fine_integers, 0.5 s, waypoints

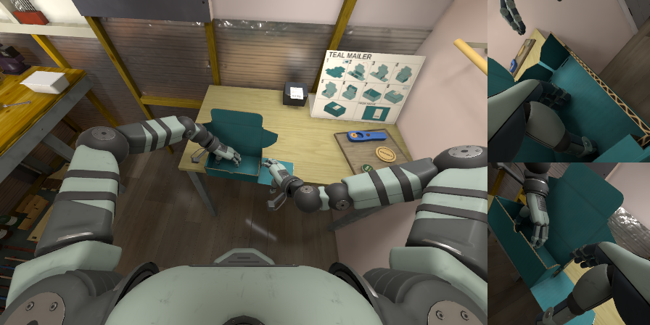R 407 -85 957, 24 28 -93, 93 21 30, 81, tips 12 -13 102, 18 91 103, 3 92 104, -11 93 100. L 517 70 874, 1 -2 -100, 12 99 -2, 70, tips 13 1 104, 17 -81 105, 3 -81 105, -10 -81 102. Base. Head 0 58. Camera 117 0 1523, 53 0 -85, 0 -100 0
40683,-8472,95714,18775,24231,5846,8060,1233,-1256,10166,1761,9146,10278,314,9236,10365,-1080,9291,10041,51677,6973,87421,1830,31291,-244,6958,1298,146,10428,1727,-8066,10510,328,-8079,10521,-1023,-8073,10246,0,0,0,9,10108

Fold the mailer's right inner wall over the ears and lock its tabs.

39959,-11201,92783,18091,22701,6786,8060,1267,-2167,9713,1762,9964,9829,317,9993,9910,-1080,10091,9541,51602,7265,85735,1907,31400,-31,7172,572,101,10375,1807,-8051,10519,244,-8459,10668,-1021,-8058,10247,1,-7,-4,11,10105
